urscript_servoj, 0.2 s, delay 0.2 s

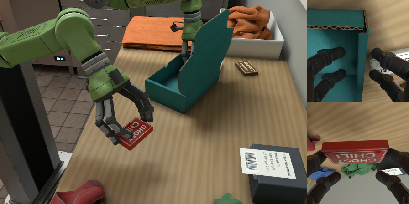R joints 0 -41 66 87 11 -89 -42, 523 -257 138, 60 -24 -76, 38 93 0, 81, tips 18 -51 146, 18 46 147, -18 35 146, -18 -35 146. L joints 5 -1 55 48 42 -108 -80, 596 212 54, 22 -11 -97, 34 94 -2, 36, tips 18 26 146, 18 -26 146, -18 -25 146, -18 26 147. Torso joints 825. Base. Camera 709 -727 613, -22 75 -63, 96 28 0
servoj([-0.0060, -0.7108, 1.1497, 1.5262, 0.1991, -1.5589, -0.7365]) # right
rq_move(92) # right
set_thumb([0.018, -0.051, 0.146]) # right
set_index([0.018, 0.046, 0.147]) # right
set_middle([-0.018, 0.035, 0.146]) # right
set_ring([-0.018, -0.035, 0.146]) # right
servoj([0.0898, -0.0211, 0.9568, 0.8373, 0.7316, -1.8903, -1.3900]) # left
rq_move(182) # left
set_thumb([0.018, 0.026, 0.146]) # left
set_index([0.018, -0.026, 0.146]) # left
set_middle([-0.018, -0.025, 0.146]) # left
set_ring([-0.018, 0.026, 0.147]) # left
set_torso([0.825])
set_base([0.000, 0.000, 0.0000])

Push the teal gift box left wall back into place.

servoj([-0.0037, -0.7134, 1.1494, 1.5289, 0.1999, -1.5579, -0.7390]) # right
rq_move(123) # right
set_thumb([0.018, -0.044, 0.146]) # right
set_index([0.018, 0.035, 0.147]) # right
set_middle([-0.018, 0.032, 0.146]) # right
set_ring([-0.018, -0.032, 0.146]) # right
servoj([0.0913, -0.0250, 0.9606, 0.8399, 0.7339, -1.8940, -1.3892]) # left
rq_move(181) # left
set_index([0.018, -0.026, 0.147]) # left
set_middle([-0.018, -0.026, 0.146]) # left
set_base([0.000, 0.000, 0.0001])
